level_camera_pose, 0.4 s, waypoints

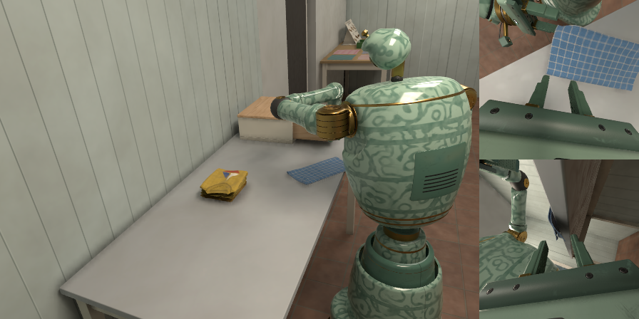R 447 799 1435, -85 -34 -40, -44 87 22, 41. L 374 665 1523, -1 99 -12, -89 -6 -46, 35. Base. Camera 1558, -4 43 90, 100 9 0
R612700609415466460456587522041 L593666631499599488411494454035 B500500500

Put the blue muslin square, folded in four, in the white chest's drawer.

R611700608415466460455587522041
